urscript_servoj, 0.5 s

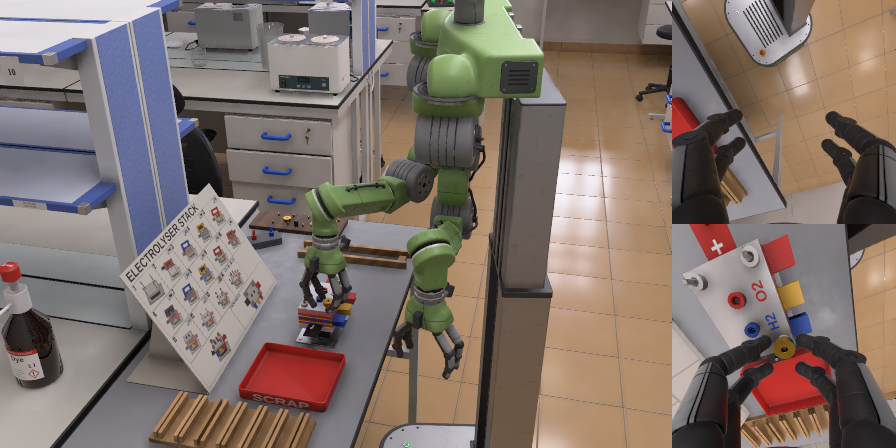R joints -52 -17 67 56 47 -130 -52, 342 137 120, 3 6 -100, -87 50 0, 26, tips 18 -21 146, 18 21 147, -18 21 146, -18 -21 147. L joints 78 -61 50 122 58 -146 -53, 113 348 131, 0 0 -100, -83 56 0, 93, tips 18 54 147, 18 -54 147, -18 -55 146, -18 55 147. Torso joints 820. Base. Camera 180 1517 1076, 8 -88 -48, -100 -8 -4
servoj([-0.9006, -0.2893, 1.1713, 0.9859, 0.8253, -2.2605, -0.8999]) # right
rq_move(202) # right
set_thumb([0.018, -0.021, 0.146]) # right
set_index([0.018, 0.021, 0.147]) # right
set_middle([-0.018, 0.021, 0.146]) # right
set_ring([-0.018, -0.021, 0.147]) # right
servoj([1.3566, -1.0712, 0.8812, 2.1373, 1.0161, -2.5407, -0.9319]) # left
rq_move(68) # left
set_thumb([0.018, 0.054, 0.147]) # left
set_index([0.018, -0.054, 0.147]) # left
set_middle([-0.018, -0.055, 0.146]) # left
set_ring([-0.018, 0.055, 0.147]) # left
set_torso([0.820])
set_base([0.000, 0.000, 0.0000])

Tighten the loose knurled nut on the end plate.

servoj([-0.8866, -0.2104, 1.0450, 1.0691, 0.9937, -2.4178, -1.9496]) # right
set_index([0.018, 0.021, 0.146]) # right
set_middle([-0.018, 0.020, 0.146]) # right
set_ring([-0.018, -0.020, 0.147]) # right
rq_move(67) # left
set_index([0.018, -0.055, 0.147]) # left
set_ring([-0.018, 0.055, 0.146]) # left
set_base([0.000, 0.000, 0.0001])
